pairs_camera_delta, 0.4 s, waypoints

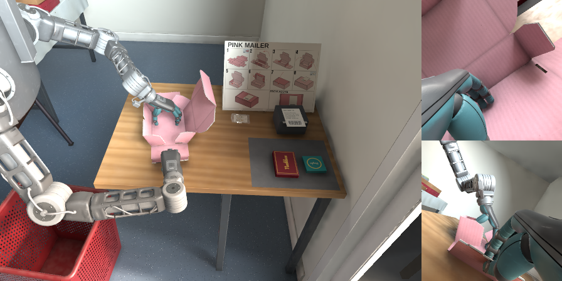R -156 74 1093, -12 4 99, -9 -100 3, 0, tips 15 39 123, 21 51 124, 5 52 125, -12 51 121. L -186 -75 1282, -1 72 70, -99 8 -10, 70, tips 11 -2 124, 21 -88 125, 4 -87 125, -12 -89 122. Base. Camera 861, 2 -72 -70

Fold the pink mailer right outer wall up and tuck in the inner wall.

R: position x=-5 y=-17 z=+6 rotation rx=-10.0 ry=+1.1 rz=-0.8 grip=+1 thumb thumb_x=+3 thumb_y=+25 thumb_z=-11 index index_x=-1 index_y=-11 index_z=-6 middle middle_x=+0 middle_y=-8 middle_z=-4 ring ring_x=+0 ring_y=-3 ring_z=-1 | L: position x=-7 y=+12 z=+12 rotation rx=+0.0 ry=-0.2 rz=-0.3 grip=-4 thumb thumb_x=+5 thumb_y=-4 thumb_z=+1 index index_x=+1 index_y=+1 index_z=+0 middle middle_x=+0 middle_y=-1 middle_z=+1 ring ring_x=+0 ring_y=+0 ring_z=+0 | base forward=+0 left=+0 turn_left=+0.0
